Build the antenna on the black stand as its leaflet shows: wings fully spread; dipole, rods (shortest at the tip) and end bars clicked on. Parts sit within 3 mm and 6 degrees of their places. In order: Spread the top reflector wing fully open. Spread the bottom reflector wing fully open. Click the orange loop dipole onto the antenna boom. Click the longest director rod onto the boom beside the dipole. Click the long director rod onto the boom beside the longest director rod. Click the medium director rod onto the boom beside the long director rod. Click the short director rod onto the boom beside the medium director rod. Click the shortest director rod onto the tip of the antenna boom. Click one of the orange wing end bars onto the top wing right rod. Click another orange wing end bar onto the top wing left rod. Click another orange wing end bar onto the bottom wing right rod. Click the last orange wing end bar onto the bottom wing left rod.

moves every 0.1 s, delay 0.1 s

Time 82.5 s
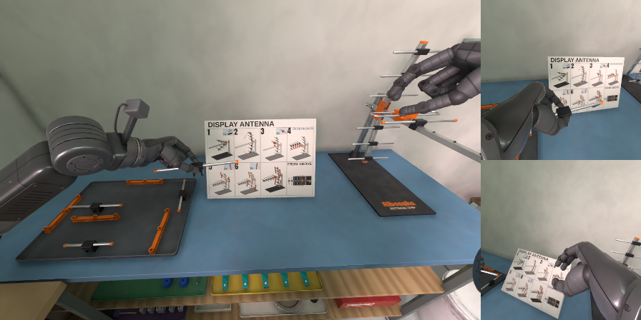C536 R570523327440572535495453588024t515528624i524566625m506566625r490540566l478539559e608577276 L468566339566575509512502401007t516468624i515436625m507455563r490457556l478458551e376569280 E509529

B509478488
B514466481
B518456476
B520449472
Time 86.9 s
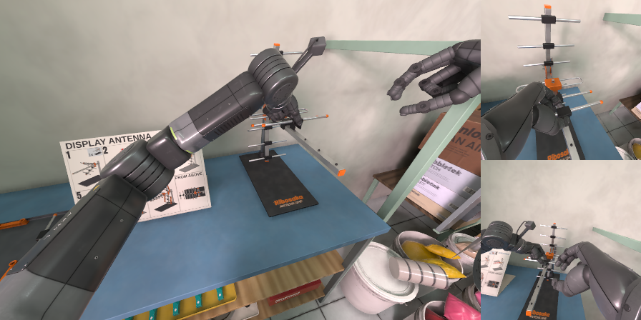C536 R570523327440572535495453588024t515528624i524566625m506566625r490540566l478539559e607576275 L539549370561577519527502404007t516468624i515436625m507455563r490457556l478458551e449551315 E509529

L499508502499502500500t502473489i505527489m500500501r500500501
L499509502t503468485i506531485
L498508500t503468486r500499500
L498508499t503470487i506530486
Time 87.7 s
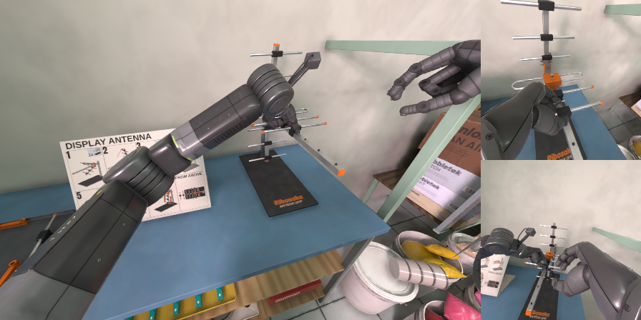C536 R570523327440572535495453588024t515528624i524566625m506566625r490540566l478539559e607577275 L539555371562577517526501403005t515466624i515436625m507455563r490457556l478458551e448556316 E509529

L499509499t506458476
L499512500
L499515500
L499518500t505458475
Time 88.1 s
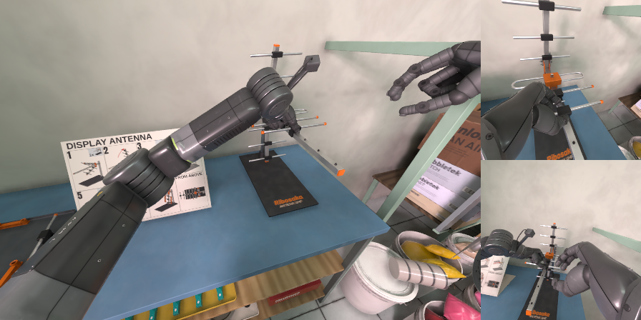C536 R570523327440572535495453588024t515528624i524566625m506566625r490540566l478539559e607577276 L539556371562576518525502403005t517465623i516435625m507455562r490457556l478458551e448557316 E509529

L499518501
L500512501
L500505501e501498500
L500499501
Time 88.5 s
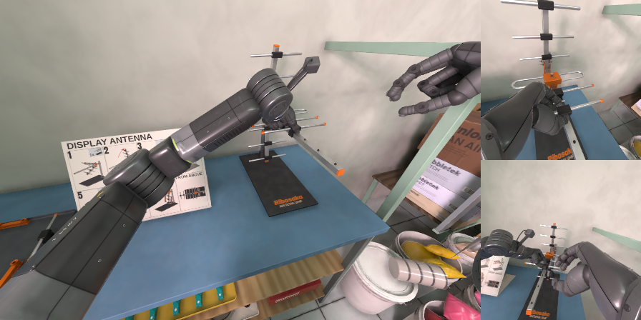C536 R570523327440572535495453588024t515528624i524566625m506566625r490540566l478539559e607577276 L539556371561577518525502403004t517465623i516435625m507455562r490457556l478458551e448557317 E509529

L499495501
L499494500
L498495500
hold
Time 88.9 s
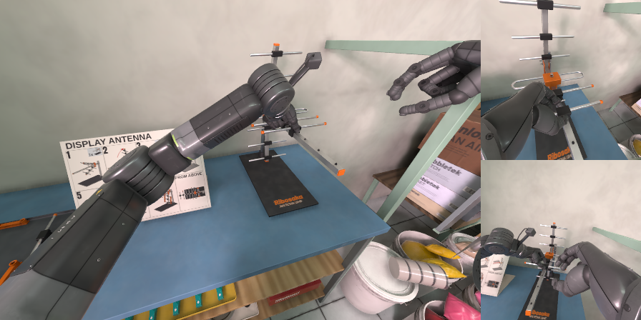C536 R570523327440572535495453588024t515528624i524566625m506566625r490540566l478539559e607577275 L539556370561577517526501403005t515465623i515435625m507455562r490457556l478458551e448555316 E509529

hold
L498498500t503477490i504524491
L498500500t500501500i500501500
Li500499500
Lt500501500i500498500
Li500498500
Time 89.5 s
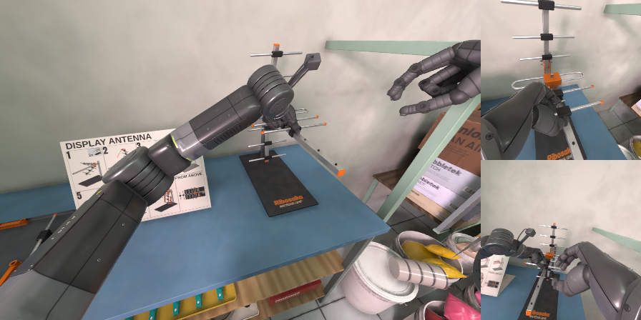C536 R570523327440572535495453588024t515528624i524566625m506566625r490540566l478539559e607577275 L539556371562577517526501403008t515468624i515434625m507455562r490457556l478458551e448555316 E509529

L499497499t500501499i500497500
L498486499t500508500i500495500m500501504r500502503l501502502
L496473499t500509500m500501506r500501504l500501503
L483469494t500506501i500499501m500500507r500502506l500502505
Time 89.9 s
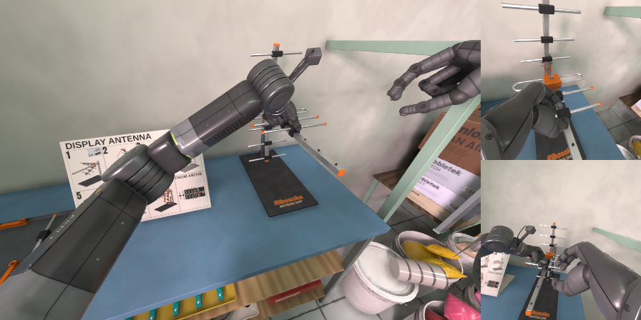C536 R570523327440572535495453588024t515528624i524566625m506566625r490540566l478539559e607577275 L538552371562577517526501403015t515473624i515429625m507456565r490458558l478459552e448554316 E509529

L467474489i500502501m500500506r500500504
L453484487501499500500i500502500m500500505r500500503e462498500
L448495486t500499500m500501503r500500502l501500502e453505497
L446499485m499500502
